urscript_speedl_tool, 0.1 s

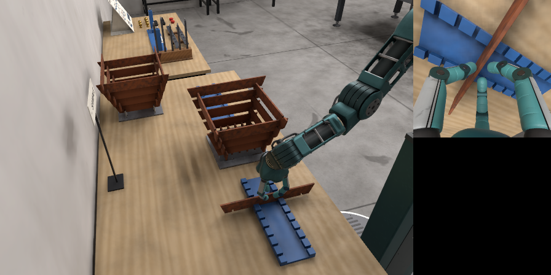R 172 786 686, 0 100 0, 25 0 -97, 22, tips 0 -20 152, 17 10 153, -17 10 152. Base. Camera 851, -3 62 78, 100 5 0

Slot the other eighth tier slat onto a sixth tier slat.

speedl(in_tool([-0.001, -0.002, 0.045, 0.00, 0.00, 0.00]), a=5)
rq_move(218)
set_thumb([0.000, 0.015, 0.002])
set_index([-0.016, -0.010, 0.000])
set_middle([0.000, 0.000, 0.000])
set_base([0.000, 0.000, 0.00])
